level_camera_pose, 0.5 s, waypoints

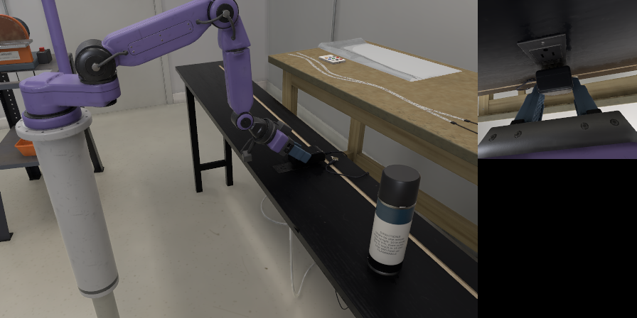R 157 542 1008, 75 61 26, -33 0 95, 48. Camera 582, -2 48 88, 100 3 0
R539635502575561526467500595048

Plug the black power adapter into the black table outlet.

R539641502574562526467500595038
